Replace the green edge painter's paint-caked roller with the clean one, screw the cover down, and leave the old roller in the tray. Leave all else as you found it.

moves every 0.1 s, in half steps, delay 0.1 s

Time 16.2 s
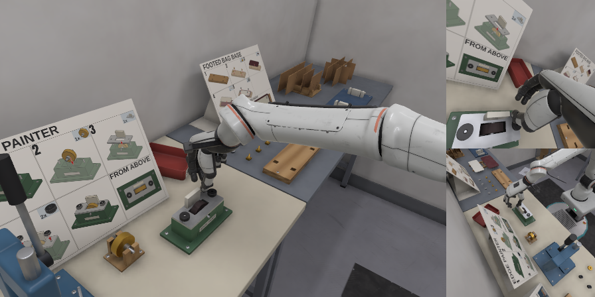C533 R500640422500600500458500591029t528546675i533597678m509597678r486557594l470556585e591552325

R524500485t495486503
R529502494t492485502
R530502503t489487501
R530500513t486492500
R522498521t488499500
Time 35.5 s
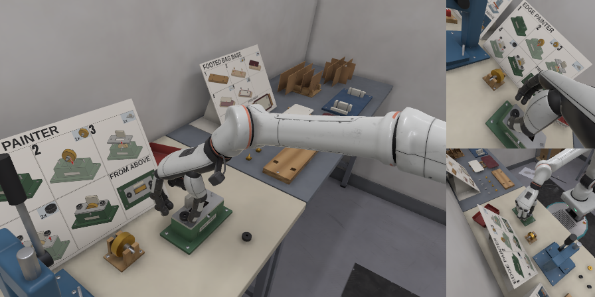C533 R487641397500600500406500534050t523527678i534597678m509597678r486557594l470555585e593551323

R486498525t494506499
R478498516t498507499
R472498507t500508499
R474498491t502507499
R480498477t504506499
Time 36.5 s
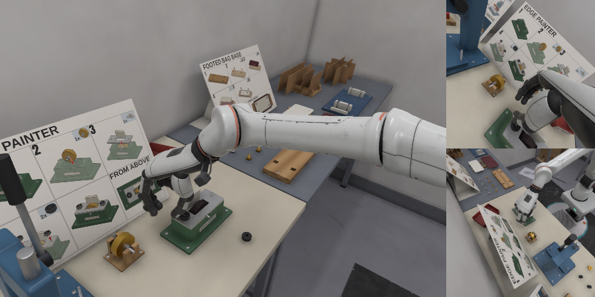C533 R481640393500600501406500534028t524548674i534597678m509597678r486557594l470555585e591552322

R531500498t500484503
R522500504t495485503
Rt493488502
Rt492492501
Rt492497500
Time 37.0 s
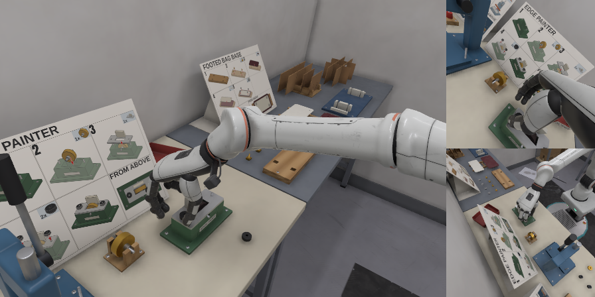C533 R484641393500600500406500534047t525530678i534597678m509597678r486557594l470555585e593551321

Rt492500499
R510498507t493502499
R516498515t494505499
R516498522t495506499
R508498526t496508499
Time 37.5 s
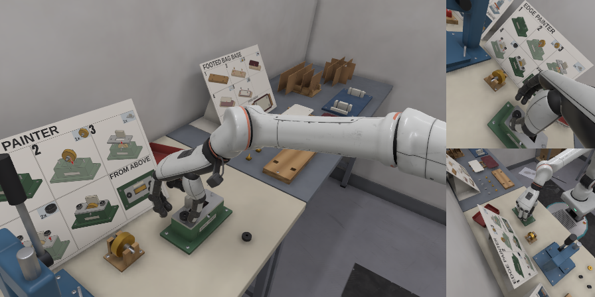C533 R486641395500600500406500535048t519528677i534597678m509597678r486557594l470555585e593551322

R498498526t498509499
R491498526t499510499
R481498518t501509498
R473498510t503508499
R472498494t504504499
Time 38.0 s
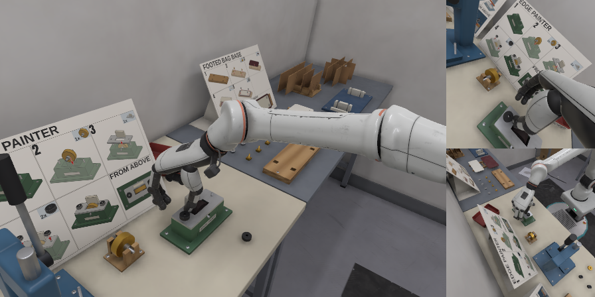C533 R482641401500600500406500534038t517538676i534597678m509597678r486557594l470555585e589554327

R477496480t504502500
R489496472t504499500
R502498467t504497501
R516500472t503495501
R524500478t502492502
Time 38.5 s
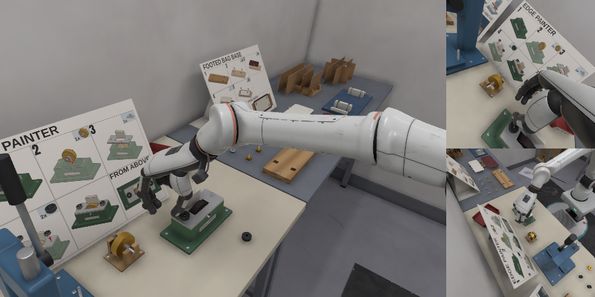C533 R480640394500600501406500534031t522545675i534597678m509597678r486557594l470555585e590552323

R528502489t501489502
R531500498t499484503
R530500510t495485503
R527500518t492486502
R519500524t490491501
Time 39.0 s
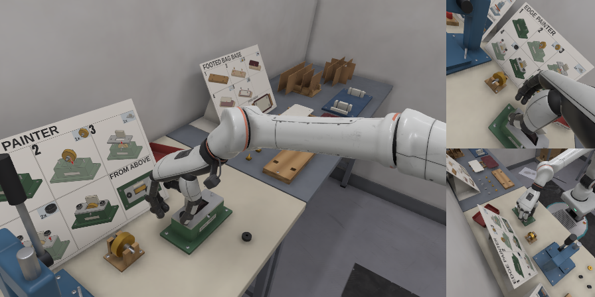C533 R486641394500600500406500535046t527530678i534597678m509597678r486557594l470555585e593551321

R510500527t490497500
R500498527t493502499
R492498524t497505499
R482498517t501507499
R473498510t504507500
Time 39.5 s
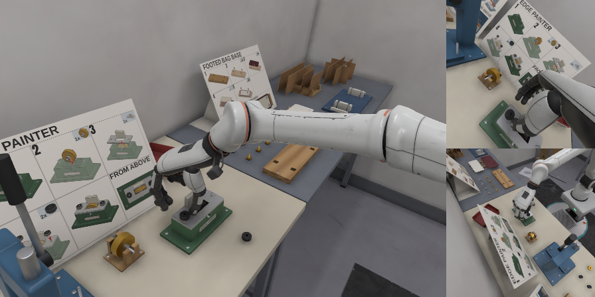C533 R484641400500600500406500534046t517530677i534597678m509597678r486557594l470555585e590553326

R474498495
R476498479t505506500
R486498469t506505499
R500500463t509502500
R514500465t508497501
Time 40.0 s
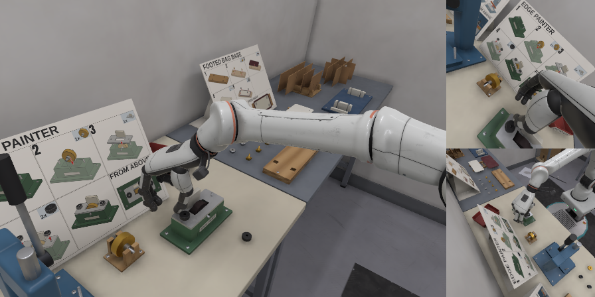C533 R479640396500600501406500534032t519544675i534597678m509597678r486557594l470555585e589553325

R524502475t506492502
R530502487t503489502
R531500498t499487502
R528500509t495488502
R525500516t493490501
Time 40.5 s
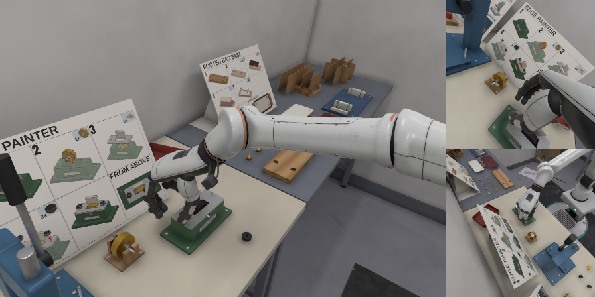C533 R484641393500600500406500534040t530536677i534597678m509597678r486557594l470555585e593551321

R518500523t490493501
R510498527t490498500
R501498526t492503499
R492498524t494506499
R480498517t498508499
